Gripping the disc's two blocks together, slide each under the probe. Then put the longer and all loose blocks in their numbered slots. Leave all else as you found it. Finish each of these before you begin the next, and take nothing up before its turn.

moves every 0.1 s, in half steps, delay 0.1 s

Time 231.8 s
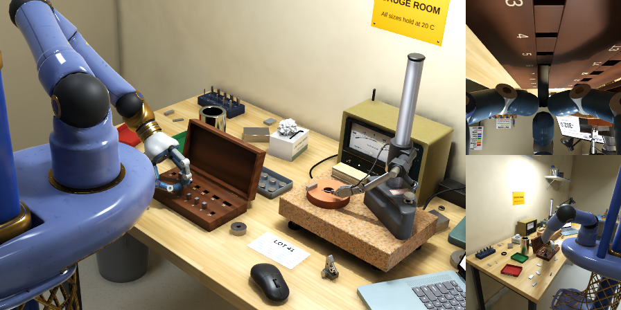C529 R478719606557563447582459539008t500487633i511507633m491505631e390619631

hold
hold
R501500502
hold
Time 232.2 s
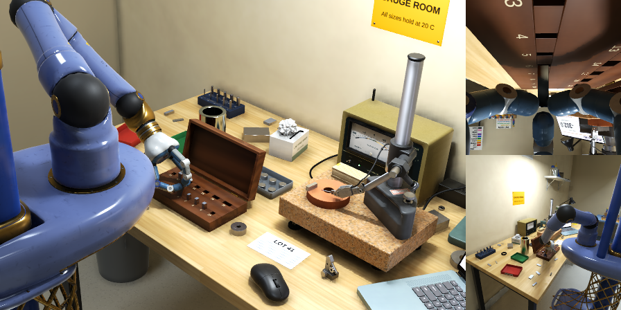C529 R478719606557563447582459539008t500487633i511507633m491505631e390619631

hold
R500502500
R498502504
R494502506
R494502506502500503500
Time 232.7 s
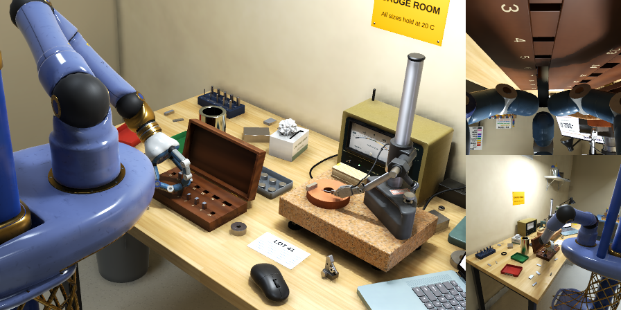C529 R478720607557563447582459539008t500487633i511507633m491505631e390619631

R496502505505500504500
R498502501506500506500
R498502501507500507500
R499504503507500507500
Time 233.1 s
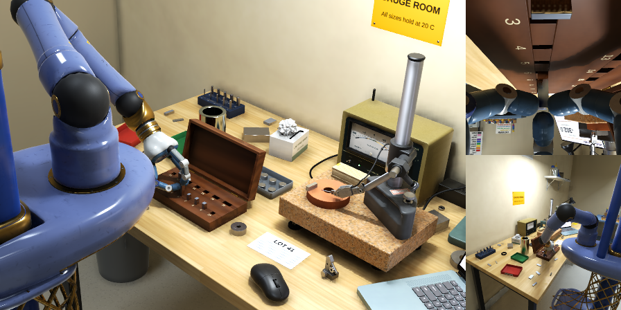C529 R477720608555566449583460538008t500487633i511507633m491505631e391617631

R498504504506500506500i499497498
R498504501505500504500t500501500i500499500
Rt500499500i501500500
Rt500498500i501501500m499501500
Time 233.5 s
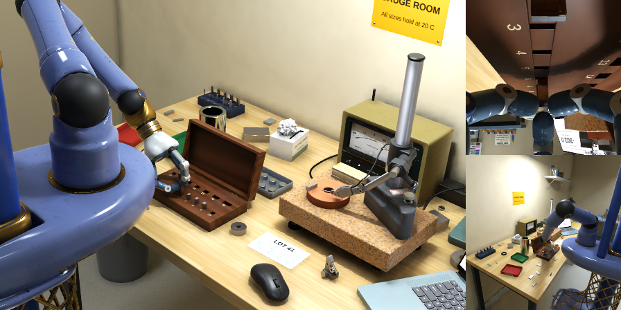C529 R477721609552570452585462537008t500487633i511507633m491505631e394614631

Rt500497500i502502500m498501500
Rt500497500i503502500m496503501
Rm496502501
hold
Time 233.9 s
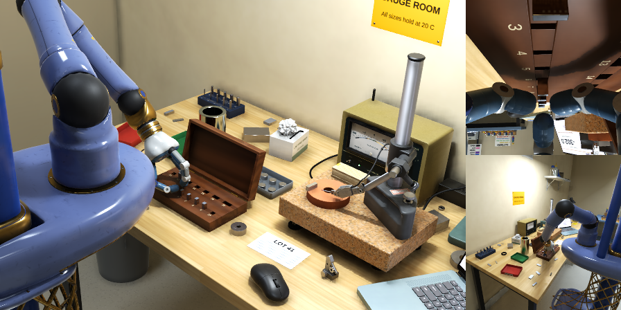C529 R477721609552571452585462536013t500484633i513508633m489506631e394614631

Rm498501501
hold
hold
R496478505
R492456513498500501500t500499500i501500500m499501500
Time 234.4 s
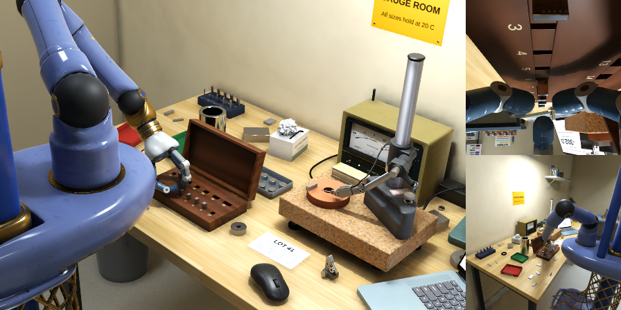C529 R476721609552571452585462536017t500483633i515509633m486508632e394614631

R489450534497494507500
R488452558499486513500
R486450584498480518500m499500500
R484446602498476523500
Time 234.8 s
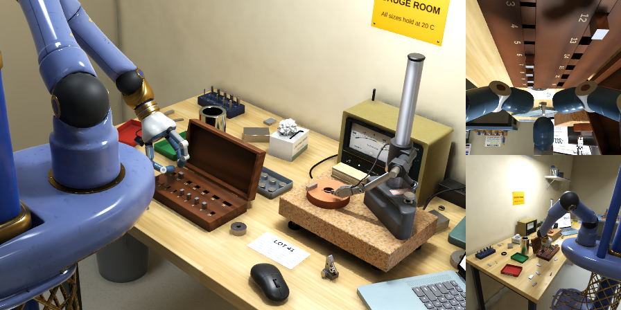C529 R474710618550574455585469543019t500482633i515509633m485509632e394603627

R483452612498472526500
R483458619498468530500e543462493
R482470625500464533500
R482482625502460535500
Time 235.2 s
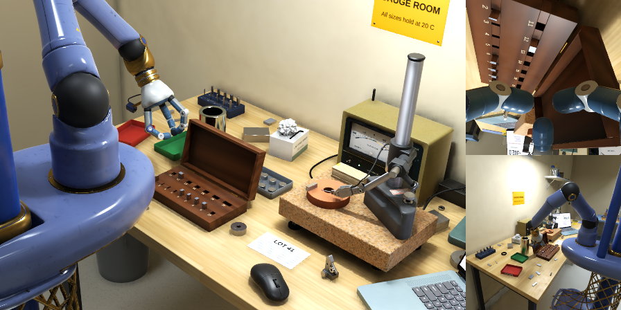C529 R470701643543583464578486561019t500482633i515509633m485509632e402593623

R482492625505458537500
R482498625508458538500
R484504624510458534500
R482512625512460533500
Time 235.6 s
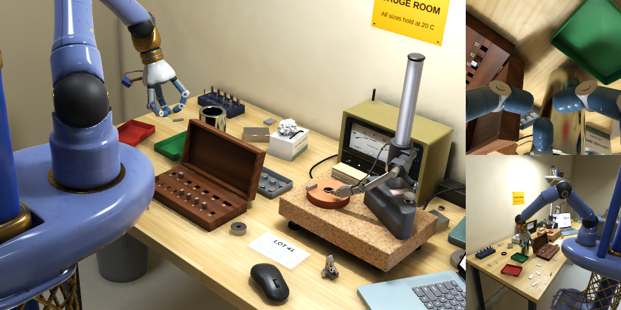C529 R465699670528593478557502582019t500482633i515509633m485509632e416591626

R482522625512460533500
R483530622514462532500
R484534609516468528500
R486534598517474525500
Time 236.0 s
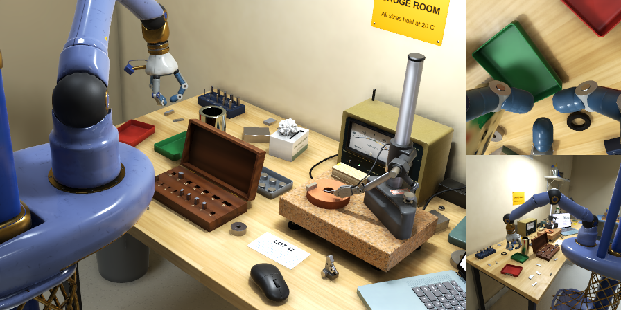C529 R461704697511599491531505595019t500482633i515509633m485509632e430601634

R491526573514480517500
R493518548511486512500
R495510525
hold
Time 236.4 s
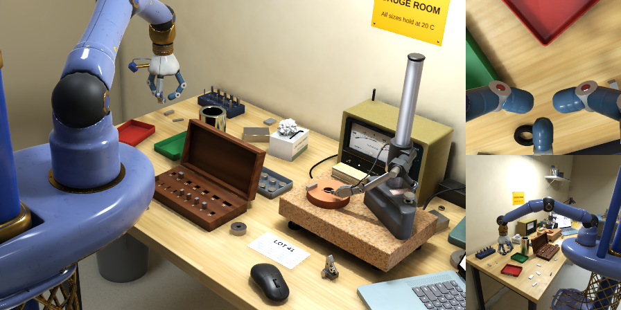C529 R458709711501600499518501598019t500482633i515509633m485509632e438614639

hold
R500500500
hold
B505502500
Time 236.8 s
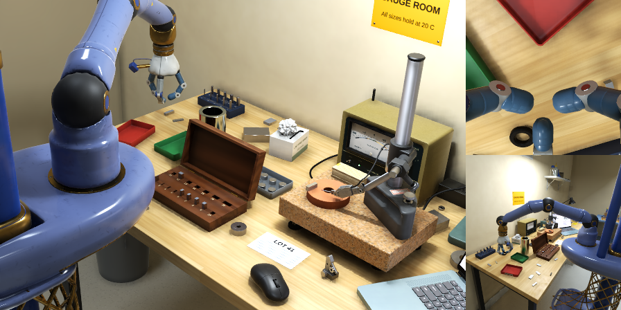C529 R458709712500600500518500598019t500482633i515509633m485509632e439615639

B514505500
B524508500
B530509500
B531510500
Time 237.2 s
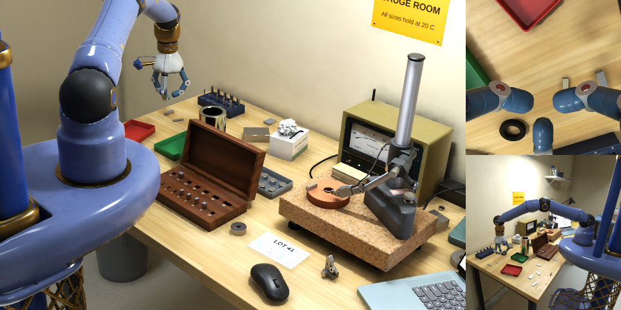C529 R462709718500600500518500598019t500482633i515509633m485509632e441615645

B528509500
B522507500
B513504500
hold
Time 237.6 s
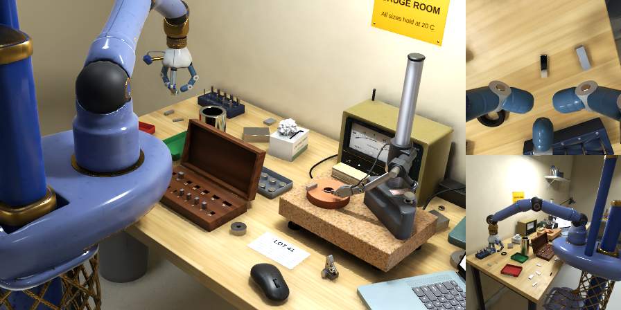C529 R467709729500600500518500598019t500482633i515509633m485509632e447616656

hold
hold
hold
hold
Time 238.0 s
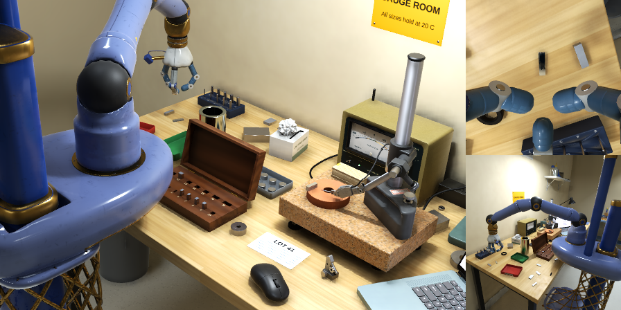C529 R467709729500600500518500598019t500482633i515509633m485509632e448615657

hold
R497524499
R497548499500498500500
R497554499
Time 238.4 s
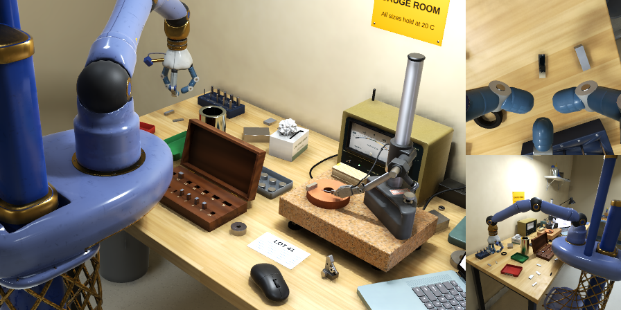C529 R467713729500600500518500598019t500482633i515509633m485509632e448617657

R500542500
R500524500
hold
hold
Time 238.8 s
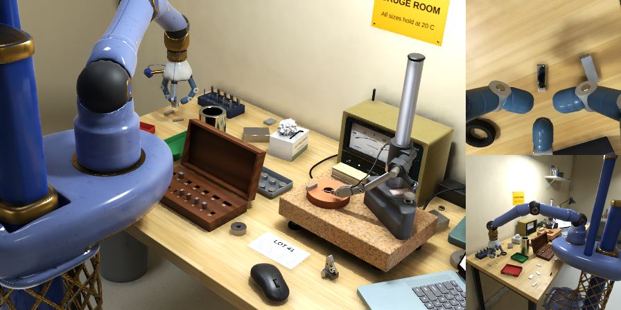C529 R467720729500600500517500599019t500482633i515509633m485509632e448622658

hold
hold
hold
R501498502
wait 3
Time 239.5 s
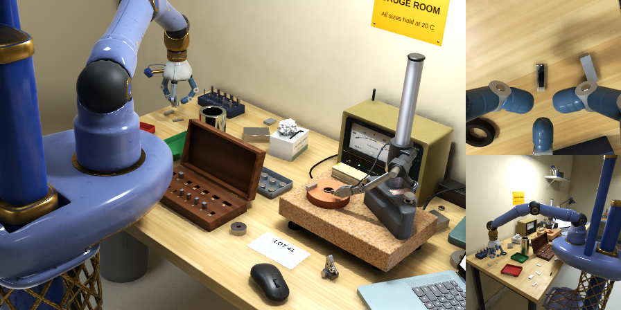C529 R467720729500600500517500599019t500482633i515509633m485509632e448622658

R507518500
R516536502500502500500
R522544504
R521544503501502502500
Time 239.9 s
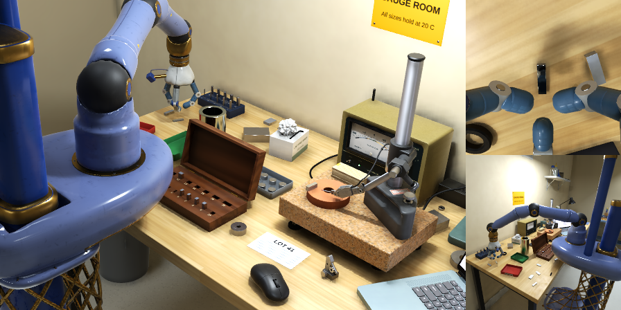C529 R469725729500600499518501598019t500482633i515509633m485509632e450626659

R514536503
R507528503
R503522501
R502518499
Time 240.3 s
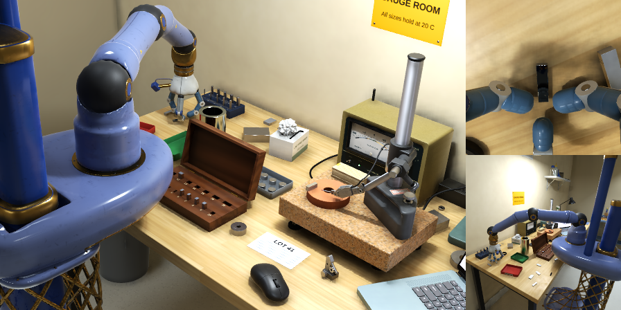C529 R472733730499600500518500598019t500482633i515509633m485509632e452634660

R502510499
R500504500
hold
hold
R500502500t500505500i496498500m504498500
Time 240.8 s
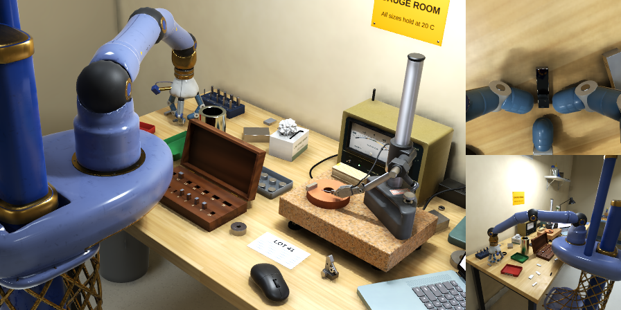C529 R472734730499600500518500598019t500482632i515508633m485508632e453636660

R501502502499500498500
Rt500505500i496498500m504498500
R501502502t500504500i496498500m504498500
Rt500500499i498499499m501500499
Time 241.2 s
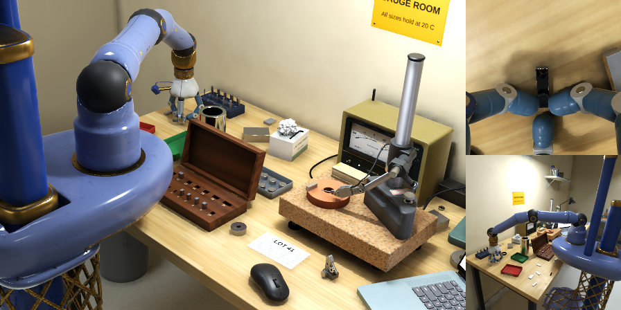C529 R472734730500600500518500598010t500487632i512507632m489506632e453637660

Rt500500499
hold
hold
hold
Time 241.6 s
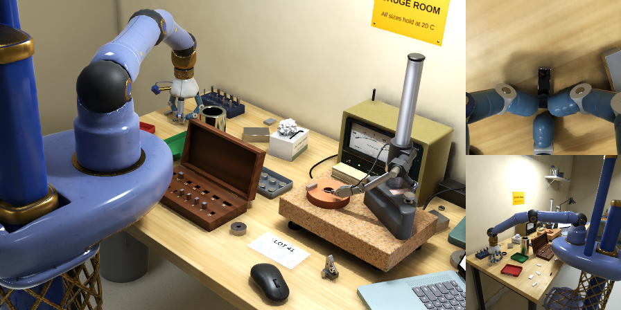C529 R472734731500600500518500598010t500487632i511507632m489506631e453637660

R499496498i500499500
R496490498502498499500
R494488499m500500501
R493488497
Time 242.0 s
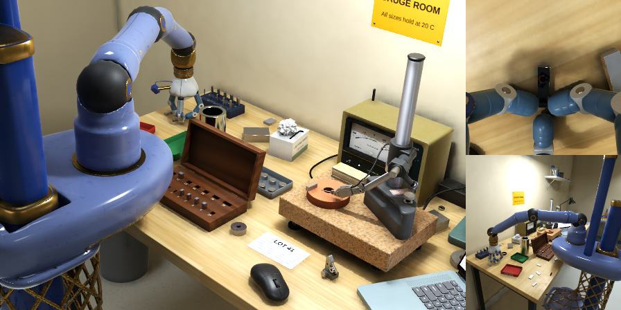C529 R471733730501600500517500598010t500487632i511507632m489506631e452635660

R494486499
R493488497
hold
hold
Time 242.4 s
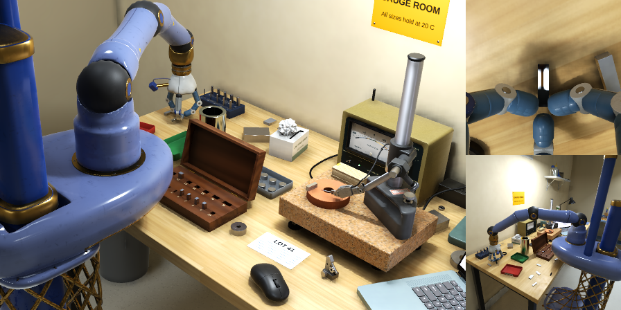C529 R470731730501600501517499598010t500487632i512506632m489506632e451632660

hold
hold
hold
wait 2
R499482488496508498500t500501500i498498499m501499499
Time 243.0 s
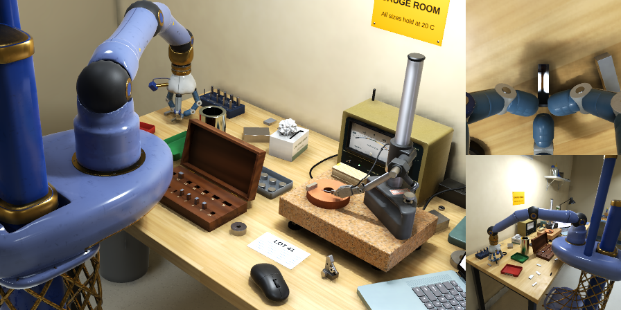C529 R470731730501600500517500598010t500487632i512506632m489506632e451632660

R498464472493518493500
R499456448487532484500t500502499m502499498
R497456427482544476500i498498498m502499499
R497454416480552470500
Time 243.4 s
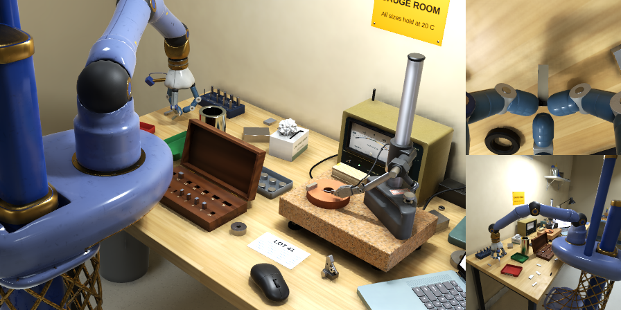C529 R470724721508599493534504594009t500487632i511506632m490506631e447623659

R498454410481554467500
R497454408483554463500
R497454408485554459500
R497454408487552456500e415484480
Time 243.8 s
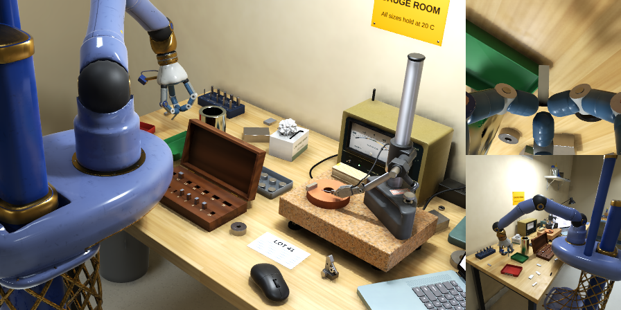C529 R470714702525594475569500572008t500487632i511507632m492505631e431611655

R497454408489550454500e416492479
R497458416493546457500e424498479
R499464426495538460500e437502482
R498472443495528467500
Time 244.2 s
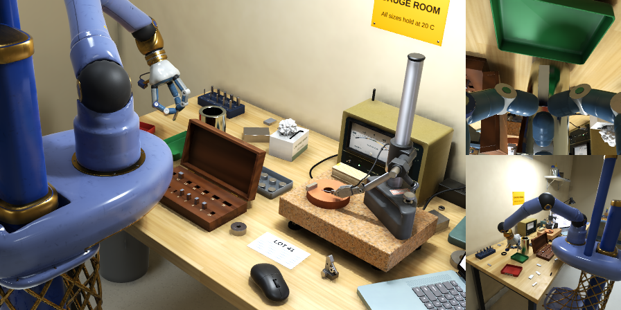C529 R470705683541582459587479545008t500487632i511507632m492505631e414607650

R498480461496520476500
R499490481
hold
hold
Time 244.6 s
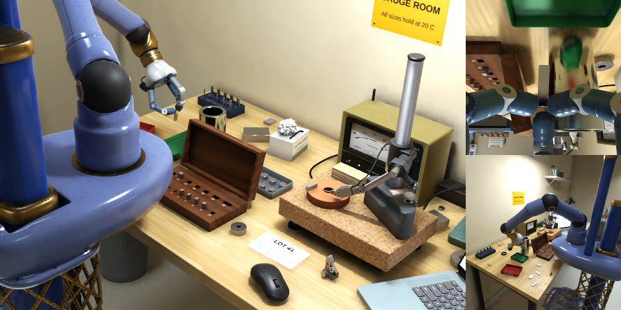C529 R470701675546575453588467535008t500487632i511507632m492505631e407608648

R500500500499500498500
hold
B499500500
R500500500 B491497500
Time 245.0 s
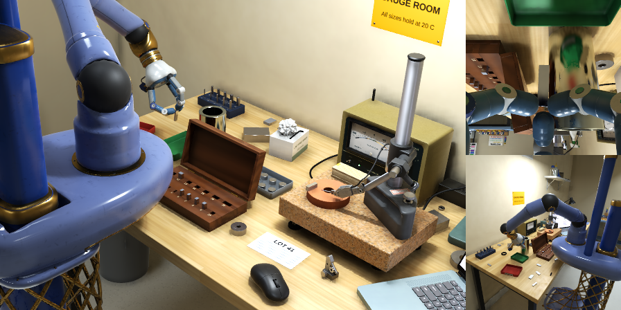C529 R470701675547574453588467535008t500487632i511507632m492505631e407608648

B477492500
B465488500
B461487500
B466489499
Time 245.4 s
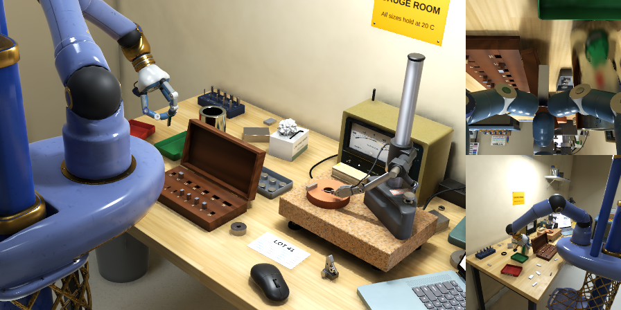C529 R465701665547574452588467535008t500487632i511507632m492505631e403608640

B479493499
hold
hold
Ri499497499
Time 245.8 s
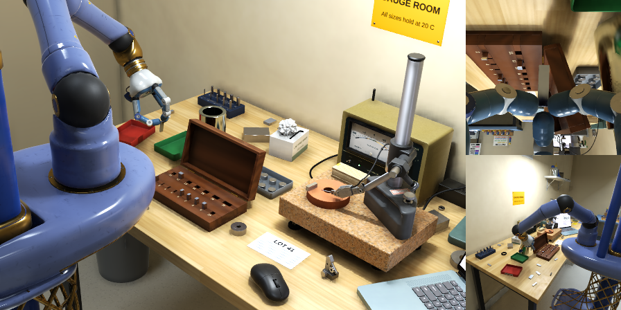C529 R462701658547574453588467535008t500487632i511507632m492505631e398608631

hold
hold
hold
hold
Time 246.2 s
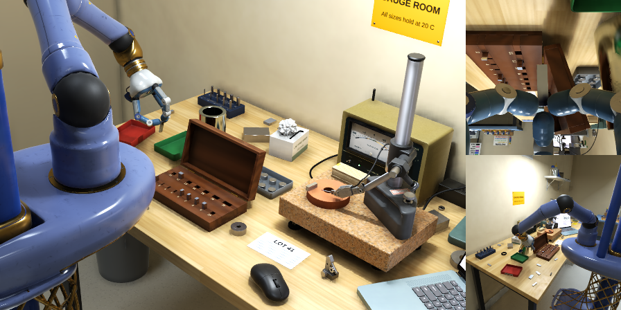C529 R462701658547574452588467535008t500487632i511506632m492505631e398608631

hold
R506504477
R511508452
R517512428
R523516408
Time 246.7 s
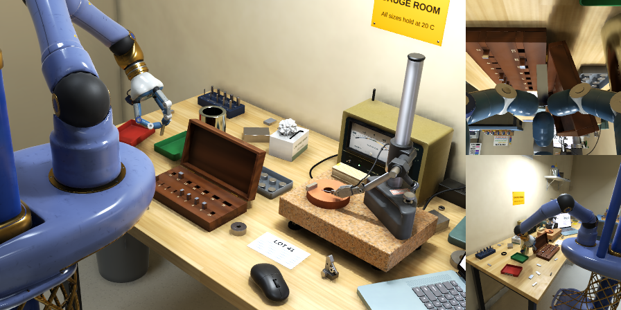C529 R463702653547574452588467535008t500487632i511506632m492505631e398606630

R526518394
R527518389
R526520391
R525518400
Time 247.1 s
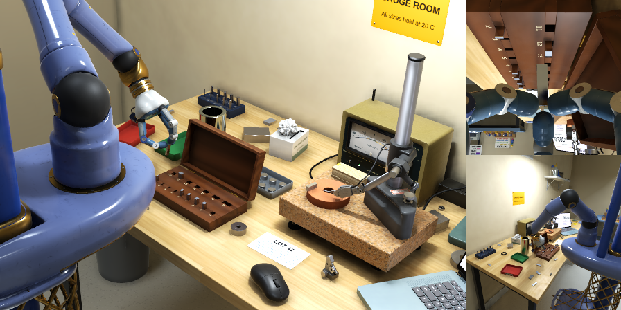C529 R468706631547575453588467535008t500487632i512506633m492505631e396601626

R519516420
R513518443
R508524468
R503528483
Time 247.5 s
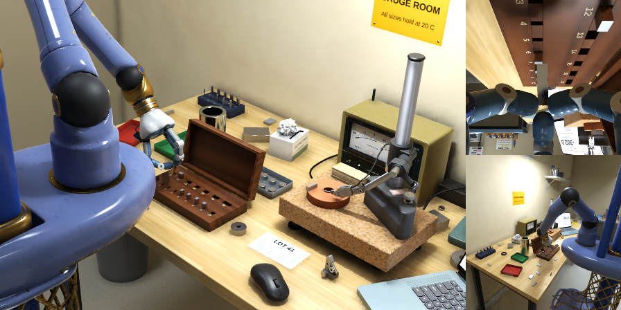C529 R472710614547575453588467535008t500487632i512506633m492505631e397600626

R501530494
R500528500
R500518500
hold
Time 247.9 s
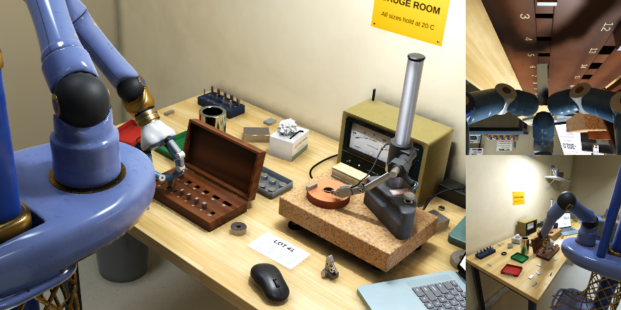C529 R473717612547574452588467535008t500487632i512506633m492505631e398605629

hold
hold
R502500499508502504500
R503500498513506506500
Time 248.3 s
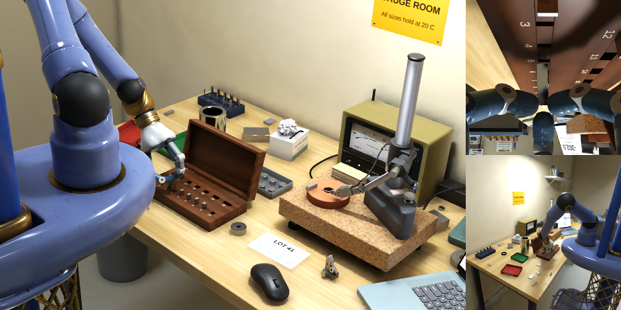C529 R473717612547575453588467535008t500487632i512506633m492505631e398605629

R503502498511504505500
R502504499
R502504499
R504504495
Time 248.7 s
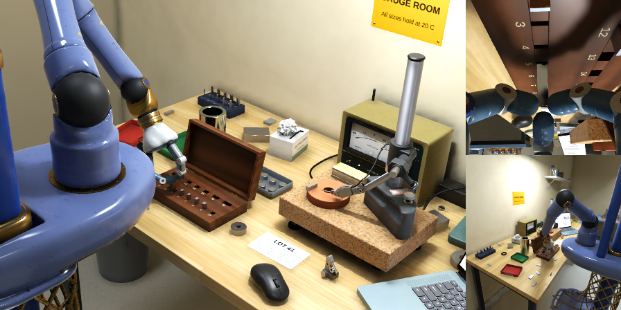C529 R473718612543579456590468531008t500487632i512506633m492505631e402602629

R506504494
R504504495
hold
hold
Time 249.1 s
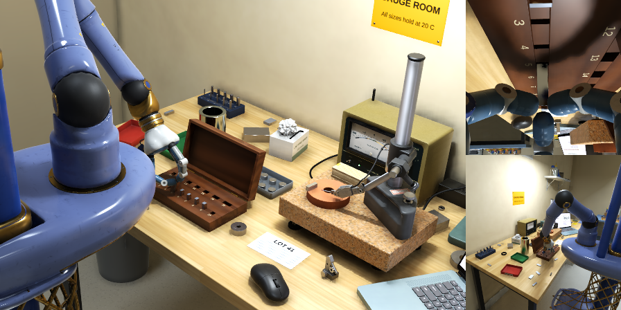C529 R474719611543579456590468531008t500487632i512506633m492505631e403603630

hold
hold
R502500499
hold
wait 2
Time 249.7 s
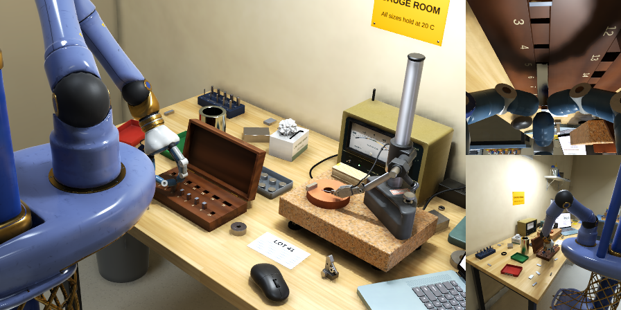C529 R474719610543579456589468531008t500487632i512506633m492505631e403603630

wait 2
R500502500
hold
R496502505
R493500507
R493502507498500497500
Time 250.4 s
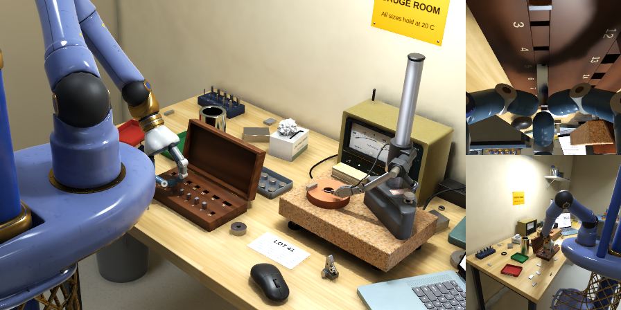C529 R474720611543579456589468531008t500487632i512506633m492505631e403603630

R496502505494500494500
R497502502493500493500
R497504502493500493500
R497506502493500493500
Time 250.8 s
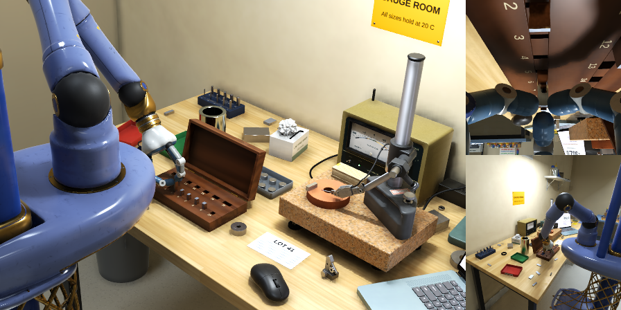C529 R473720612546576454588465532008t500487632i512506633m492505631e399606630

R496506505493500493500
Rt500501500i499499500
Rt500499500i501500500
Rt500498500i501501500m499501500
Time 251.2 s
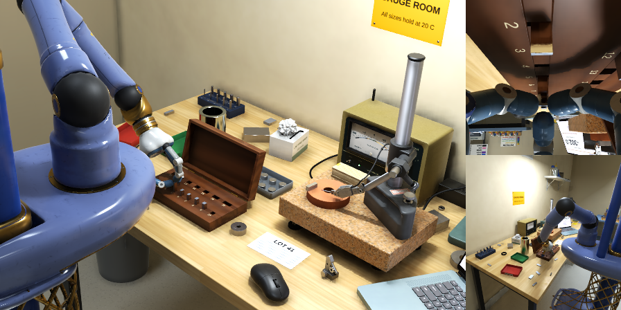C529 R472721613550571450587463534008t500487632i512506633m492505631e395611631

Rt500497500i502501500m498501500
R500500500i503502500m495503501
hold
Ri501501500m496502502
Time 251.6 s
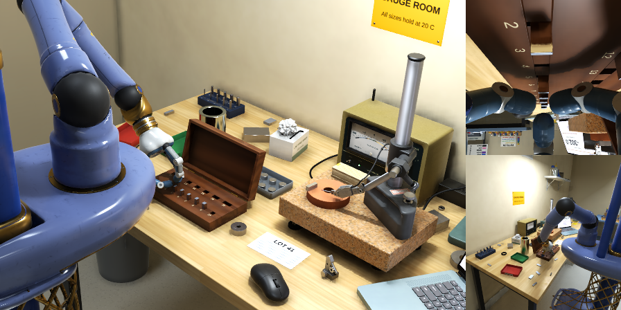C529 R472721613550571450587463533013t500484633i513507633m490506631e395611631

hold
hold
R495478503
R485460510501500502500t500499500i501501500m499501500
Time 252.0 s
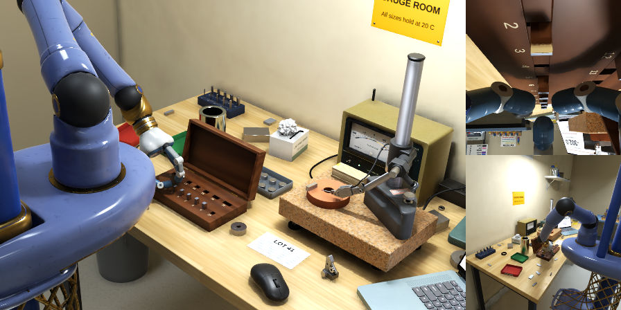C529 R472721613550571450587463533017t500484633i515508633m486508633e395611631

R461464517507498510500
R434480524513496520500t500499500
R408490532522494529500
R389496535526490536500
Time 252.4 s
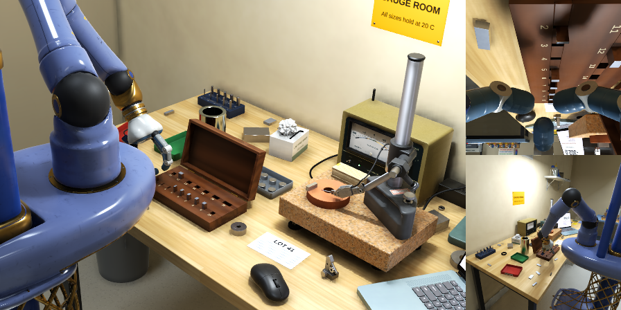C529 R461714617543580457589470533019t500483633i515509633m485509633e394600624

R382498535527490537500
R381498538527490537500
R380498539530488538500
R380500539532488537500
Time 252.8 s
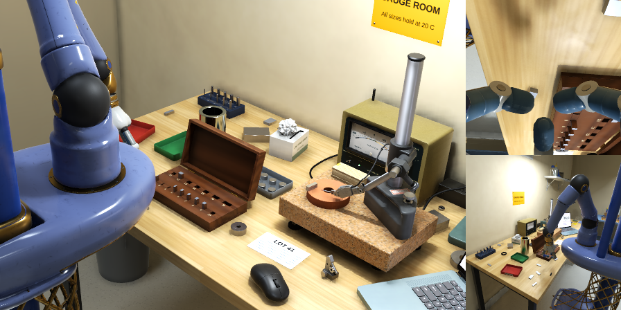C529 R435715626523595478592486536019t500483633i515509633m485509633e399584613

R389504535530490535500
R407512530525492531500
R444524518515496519500
R478534507507498510500
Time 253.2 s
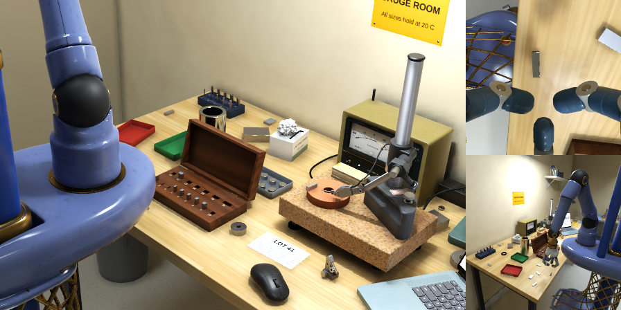C529 R413717633502600498591499542019t500483633i515509633m485509633e407577609

R494524502
hold
R500500500
hold
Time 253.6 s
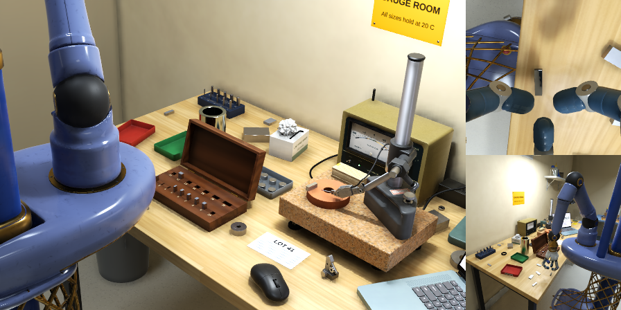C529 R412721634500600500591500542019t500483633i515509633m485509633e411579614

R502504499
R506516491500502500500
R513532484502504499500
R518542481502504499500
